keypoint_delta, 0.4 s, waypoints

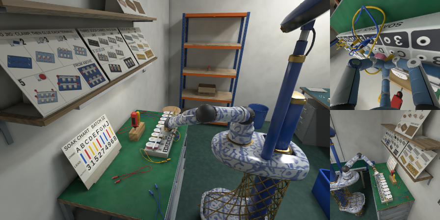R 2 758 1148, -11 73 67, -88 24 -40, 0, tips 0 -9 134, 6 3 131, -6 6 135. Base. Camera 837, 0 43 90, 100 0 0

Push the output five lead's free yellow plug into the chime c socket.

R501506495494484512502484516t500508495i495498497m510492491 B500500500
